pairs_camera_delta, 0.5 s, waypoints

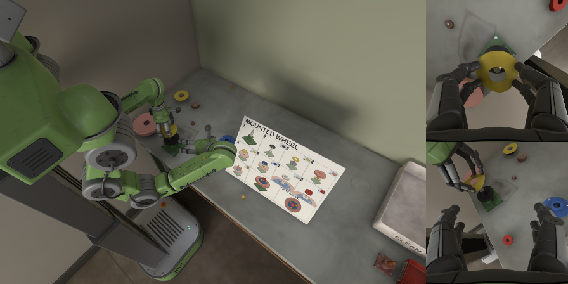R -67 6 1010, -41 -14 90, 91 -12 40, 126, tips 18 -74 147, 18 74 147, -18 74 147, -18 -74 147. L -218 -65 1119, 8 57 82, -1 82 -57, 59, tips 19 38 147, 18 -37 147, -18 -38 147, -18 38 147. Base. Camera 1017, -8 -56 -82

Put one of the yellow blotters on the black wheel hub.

R: position x=+0 y=+0 z=+0 rotation rx=+0.0 ry=+0.1 rz=+0.0 | L: position x=+1 y=+5 z=+7 rotation rx=+0.0 ry=+0.0 rz=-0.1 grip=+2 thumb thumb_x=-1 thumb_y=+0 thumb_z=+0 index index_x=+0 index_y=-1 index_z=-1 middle middle_x=+0 middle_y=+0 middle_z=-1 ring ring_x=+0 ring_y=+0 ring_z=-1 | base forward=+0 left=+0 turn_left=+0.0
